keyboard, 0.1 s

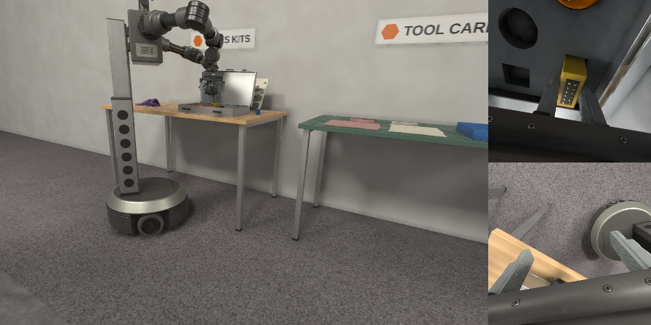R -181 56 1554, 0 100 0, -93 0 -36, 110. L -231 144 2059, 17 98 -9, 47 0 88, 27. Base. Camera 1007, 1 28 96, 100 -4 0

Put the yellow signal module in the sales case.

L> f3 x9
